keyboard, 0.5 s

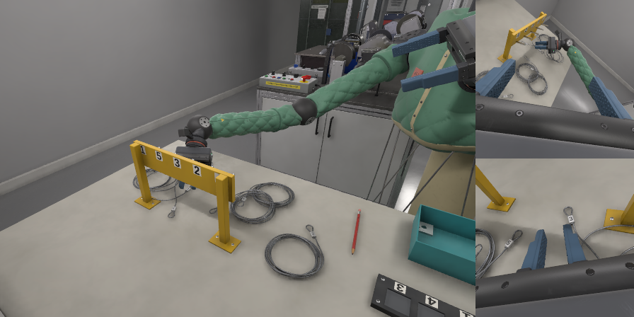R -155 460 651, -11 51 -85, -99 1 13, 26. L 300 98 502, -85 39 36, 24 -32 92, 110. Camera 512, -1 50 87, 100 1 0

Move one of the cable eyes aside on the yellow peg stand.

R> a20 f9 s16 k1 e3
